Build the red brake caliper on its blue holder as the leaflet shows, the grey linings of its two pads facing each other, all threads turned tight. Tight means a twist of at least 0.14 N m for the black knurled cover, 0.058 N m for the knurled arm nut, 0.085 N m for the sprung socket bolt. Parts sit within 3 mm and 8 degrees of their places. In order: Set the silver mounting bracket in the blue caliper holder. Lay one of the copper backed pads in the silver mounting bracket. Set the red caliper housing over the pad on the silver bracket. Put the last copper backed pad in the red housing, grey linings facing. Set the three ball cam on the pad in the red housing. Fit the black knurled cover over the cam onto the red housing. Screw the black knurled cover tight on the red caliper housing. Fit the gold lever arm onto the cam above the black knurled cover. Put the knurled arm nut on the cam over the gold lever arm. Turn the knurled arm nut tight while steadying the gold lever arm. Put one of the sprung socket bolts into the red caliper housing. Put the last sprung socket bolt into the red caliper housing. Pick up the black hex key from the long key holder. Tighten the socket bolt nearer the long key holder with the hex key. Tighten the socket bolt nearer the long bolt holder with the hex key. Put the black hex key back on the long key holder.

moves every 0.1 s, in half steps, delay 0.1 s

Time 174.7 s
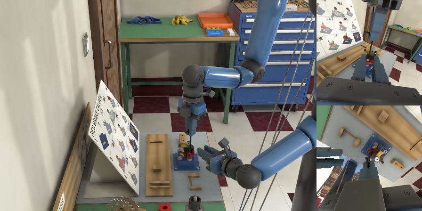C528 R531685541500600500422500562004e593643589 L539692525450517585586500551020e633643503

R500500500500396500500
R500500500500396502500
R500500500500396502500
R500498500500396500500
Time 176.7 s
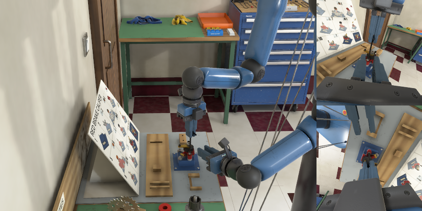C528 R530687542500600500410500456004e593643589 L539692525450517585586500551020e633643503

R502500500500606500500
R500500500500606500500
R500500500500606500500
R500500500500606500500
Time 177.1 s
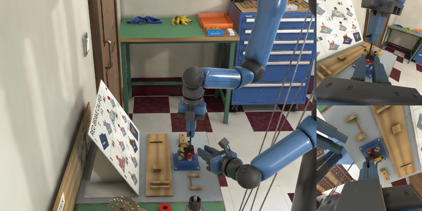C528 R531687542500600500406500535004e593643589 L539692525450517585586500551020e633643503

R500500500500606500500
R500500498500606500500
R500500498500608500500
R500500500500606500500
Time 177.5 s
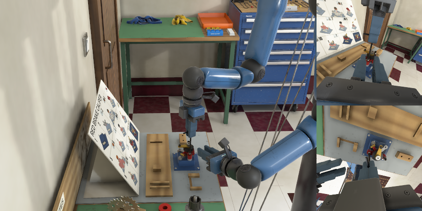C528 R531687541500600500462500592004e593643589 L539692525450517585586500551020e633643503

R500500500500606500500
R500500500500608500500
R500500500500608500500
R500500500500606500500
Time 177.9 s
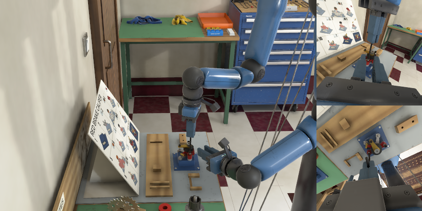C528 R530687541500600500542500591004e593643589 L539692525450517585586500551020e633643503

R500500500500606500500
R500500500500606500500
R500500500500606500500
R500500500500606500500
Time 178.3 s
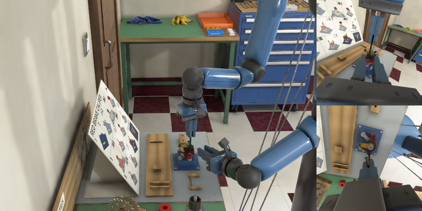C528 R530687541500600500595500532004e593643589 L539692525450517585586500551020e633643503

R500500500500606500500
R500500500500606500500
R500500500500598500500
R500500500500562500500
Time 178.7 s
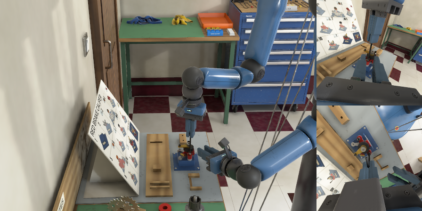C528 R530687541500600500589500454004e593643589 L539692525450517585586500551020e633643503

hold
hold
hold
R500500500500490500500
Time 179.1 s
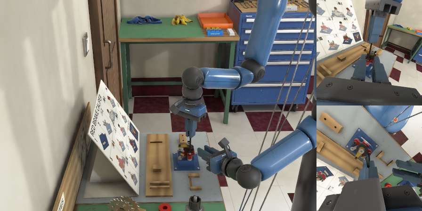C528 R530687541500600500579500439004e593643589 L539692525450517585586500551020e633643503

R500498500500480500500
R500492500
R500488500500488500500
R500490500500454500500
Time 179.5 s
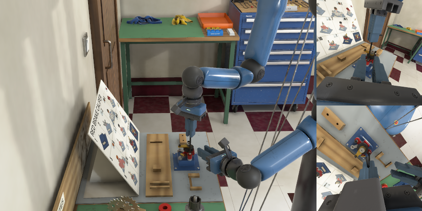C528 R530687541500600500585500447004e593643589 L539692525450517585586500551020e633643503

R500496500500416500500
R500500498500400500500
R500500498500396500500
R500500500500396500500
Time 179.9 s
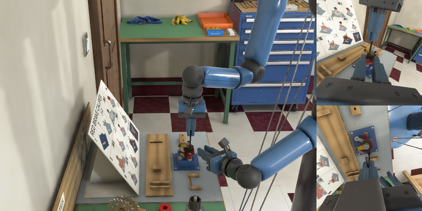C528 R530686541500600500600500507004e593642588 L539692525450517585586500551020e633643503

R502500500500396500500
R502500500500396500500
R502498500500396500500
R502498500500396500500
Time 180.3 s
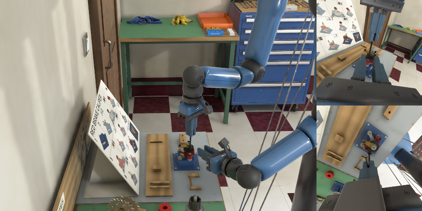C528 R530686541500600500564500576004e593643589 L539692525450517585586500551020e633643503

R500500500500396500500
R500500500500396500500
R500500502500396500500
R502500502500396500500
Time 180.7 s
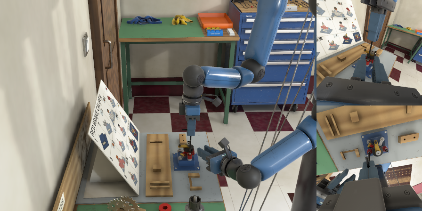C528 R531686541500600500490500600004e593643589 L539692525450517585586500551020e633643503

R502500500500396500500
R500498500502394500500
R500498502502394500500
R500500500500396500500
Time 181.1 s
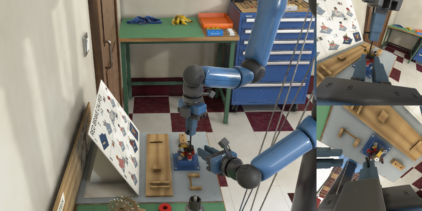C528 R531686541500600500421500562004e593643589 L539692525450517585586500551020e633643503

R500500500500396500500
R500500502500396500500
R500500502500396500500
R500500500500396500500
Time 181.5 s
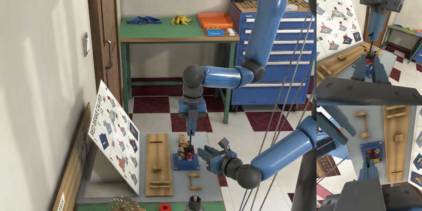C528 R530686542500600500401500487004e593643589 L539692525450517585586500551020e633643503

R500498500500396500500
R498498500500396500500
R498500500500396500500
R500500500500394500500
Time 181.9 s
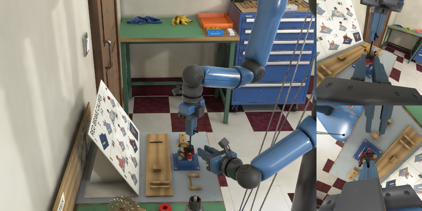C528 R530686542500600500440500420004e593643589 L539692525450517585586500551020e633643503

R500500500500402500500
R500502500500440500500
R500506500500480502500
R500506500
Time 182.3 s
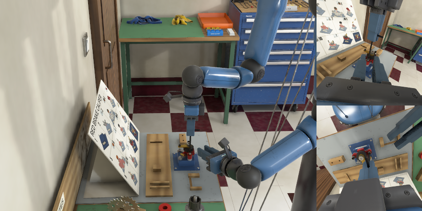C528 R530686542500600500493500400004e593643589 L539692525450517585586500551020e633643503

R500506500500508500500
R500504500500546500500
R500502500500584500500
R500500500500602500500
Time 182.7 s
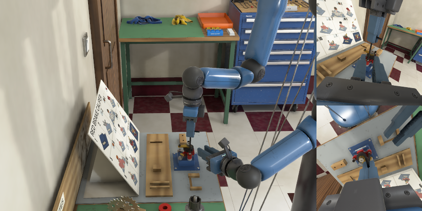C528 R530687542500600500470500405004e593643589 L539692525450517585586500551020e633643503

R500500500500606500500
R502500500500606500500
R502500500500606500500
R502500500500606500500
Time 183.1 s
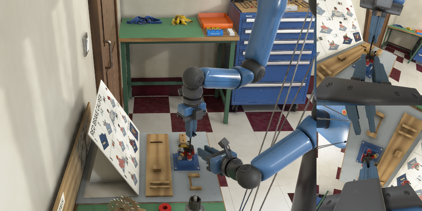C528 R530687542500600500410500456004e593643589 L539692525450517585586500551020e633643503

R502500500500606500500
R500500500500606498500
R500500500500608498500
R502500500500608500500
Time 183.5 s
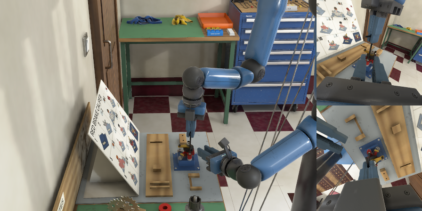C528 R530687542500600500406500535004e593643589 L539692525450517585586500551020e633643503

R502500498500606500500
R500500498500606500500
R500500500500606500500
R500500500500606500500
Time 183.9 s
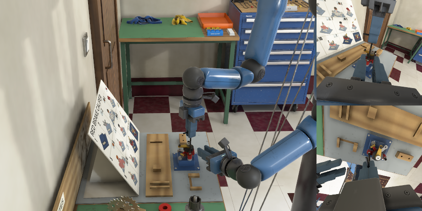C528 R531688541500600500462500592004e593643589 L539692525450517585586500551020e633643503

R500500500500606500500
R500500500500606500500
R500500500500606500500
R500500500500608500500
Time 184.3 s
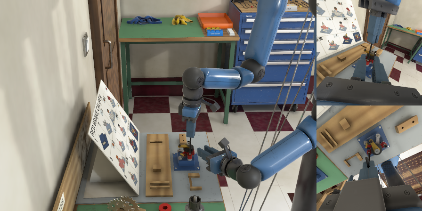C528 R530688541500600500541500591004e593643589 L539692525450517585586500551020e633643503

R500500500500608500500
R500500500500606500500
R500500500500606500500
R500500500500606500500
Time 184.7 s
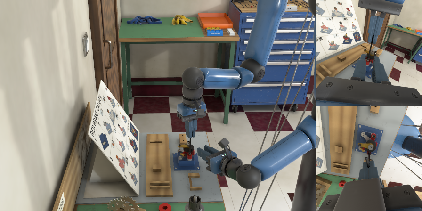C528 R530688541500600500595500532004e593643589 L539692525450517585586500551020e633643503

R500500500500606500500
R500500500500606500500
R500500500500600500500
R500500500500562500500
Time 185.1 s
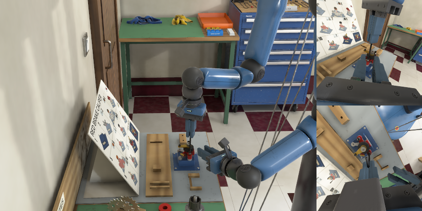C528 R530688541500600500589500454004e593643589 L539692525450517585586500551020e633643503

hold
hold
R500500500500500500500
R500500500500498500500
R500500500500490500500
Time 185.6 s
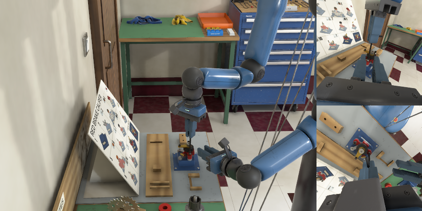C528 R530688541500600500579500439004e593643589 L539692525450517585586500551020e633643503

R500498500500482500500
R500492500500486500500
R500488500500488500500
R500490500500456500500
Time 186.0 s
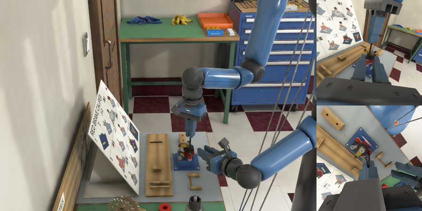C528 R530687541500600500584500446004e593643589 L539692525450517585586500551020e633643503

R500496500500416500500
R500500500500400500500
R502500498500396500500
R502500498500396500500
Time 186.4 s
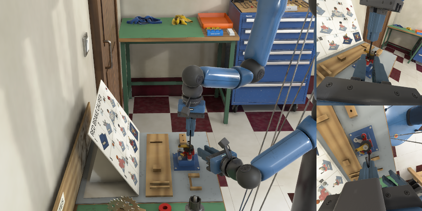C528 R530686541500600500600500496004e593642588 L539692525450517585586500551020e633643503

R500500500500396500500
R500500500500396500500
R502498500500396500500
R502498500500396500500
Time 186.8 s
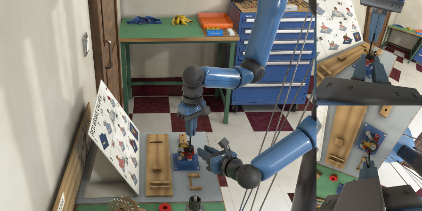C528 R530686541500600500572500569004e593643589 L539692525450517585586500551020e633643503

R502500502500394500500
R500500502500394498500
R500500500500396498500
R500500500500396500500
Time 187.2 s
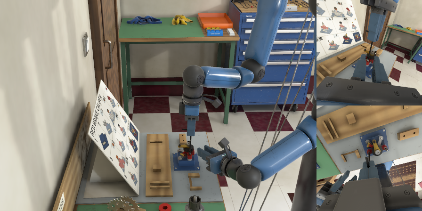C528 R531686541500600500500500600004e593643589 L539692525450517585586500551020e633643503

R500498500500396502500
R500498500500396500500
R502500502500396500500
R500500502500396500500
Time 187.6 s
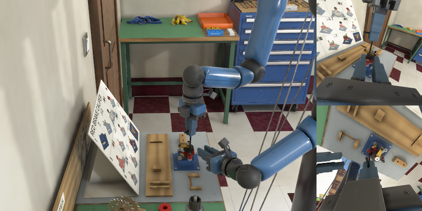C528 R530686541500600500428500570004e593643589 L539692525450517585586500551020e633643503

R500500500500396500500
R500500500500396500500
R500500500500396500500
R500498500500394500500
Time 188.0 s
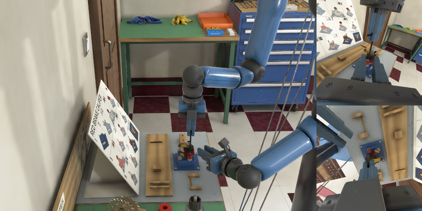C528 R531686542500600500400500507004e593643589 L539692525450517585586500551020e633643503

R500498500500394500500
R498500500500396502500
R498500500500396502500
R500498500500396500500
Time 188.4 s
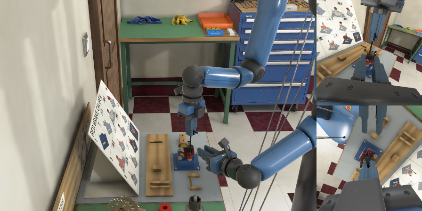C528 R530686542500600500433500426004e593643589 L539692525450517585586500551020e633643503

R500500500500404500500
R500504500500440500500
R500506500500478500500
R500506500
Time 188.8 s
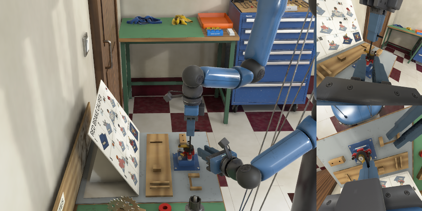C528 R530686541500600500492500400004e593643589 L539692525450517585586500551020e633643503

R502506500500508500500
R500504500500544500500
R500502500500580500500
R500500500500596500500
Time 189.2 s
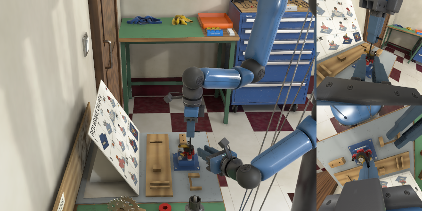C528 R530688542500600500480500402004e593643589 L539692525450517585586500551020e633643503

R502500500500598500500
R502500500500600500500
R502500500500600500500
R500500500500598500500
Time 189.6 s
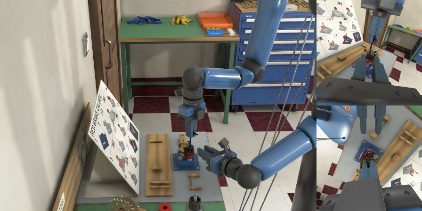C528 R530688542500600500418500442004e593643589 L539692525450517585586500551020e633643503

R500500500500598500500
R500500500500600500500
R500500500500600500500
R500500500500600500500
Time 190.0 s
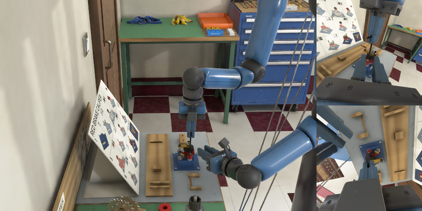C528 R530688542500600500401500515004e593643589 L539692525450517585586500551020e633643503

R500500500500600500500
R500500500500598500500
R500500500500598500500
R500500500500600500500
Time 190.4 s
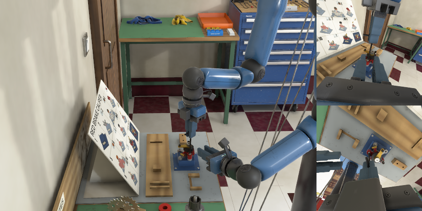C528 R531688541500600500439500579004e593643589 L539692525450517585586500551020e633643503

R500500500500600500500
R500500500500600500500
R500500500500600500500
R500500500500600500500
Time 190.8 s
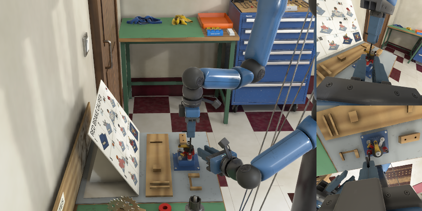C528 R530688541500600500510500599004e593643589 L539692525450517585586500551020e633643503

R500500500500598500500
R500500500500598500500
R500500500500600500500
R500500500500600500500
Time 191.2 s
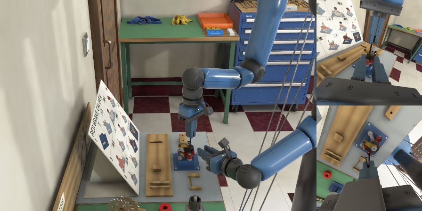C528 R530688541500600500576500565004e593643589 L539692525450517585586500551020e633643503

R500500500500594500500
R500500500500558500500
R500500500500520500500
hold
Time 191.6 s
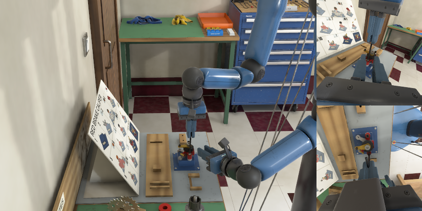C528 R530688541500600500600500509004e593643589 L539692525450517585586500551020e633643503

hold
R500500500500490500500
R500498500500480500500
R500492500500492500500
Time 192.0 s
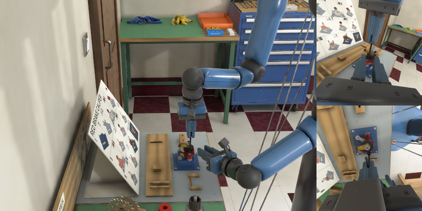C528 R530688541500600500599500511004e593643589 L539692525450517585586500551020e633643503

R500484500500508500500
R500484500500506500500
R502488502500490500500
R505492505500462500500
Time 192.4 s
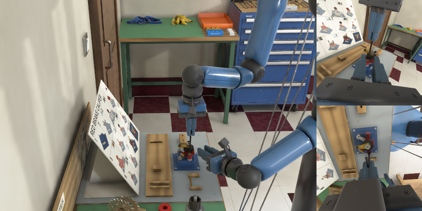C528 R530685541500600500599500512004e593643589 L539692525450517585586500551020e633643503

R507498509500434500500
R508500512500412500500
R510500512500400500500
R510500514500396500500
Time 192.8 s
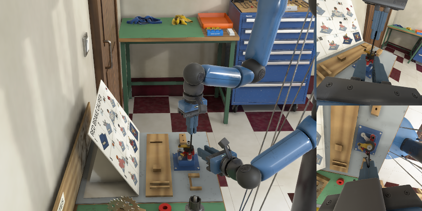C528 R532685543500600500584500555004e594643590 L539692525450517585586500551020e633643503

R508498514500394500500
R508498512500394500500
R510500512500394500500
R510500512500394500500
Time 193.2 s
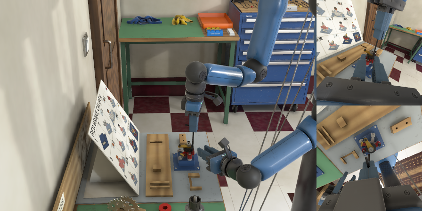C528 R534684546500600500518500598004e596644592 L539692525450517585586500551020e633643503

R508500512500394500500
R506500513502396500500
R504500513500396500500
R500500512500394500500
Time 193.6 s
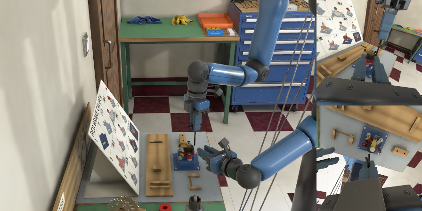C528 R535685549500600500441500581004e599644594 L539692525450517585586500551020e633643503

R496500511500394500500
R494500513500394500500
R492498513500394500500
R490498510500394502500
